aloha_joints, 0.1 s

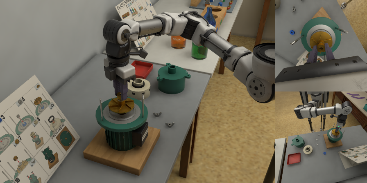R joints 36 100 -75 105 -75 102 -169, 684 142 246, -1 0 -100, -88 48 1, 25. Torso joints 593. Base. Camera 296 899 845, 33 -75 -57, -92 -39 -1
[0.629, 1.751, -1.301, 1.835, -1.312, 1.786, -2.950, 0.23, 0.593, 0.000, 0.000, 0.000]

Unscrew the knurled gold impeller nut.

[0.630, 1.752, -1.301, 1.835, -1.312, 1.785, -2.951, 0.37, 0.593, 0.000, 0.000, 0.000]
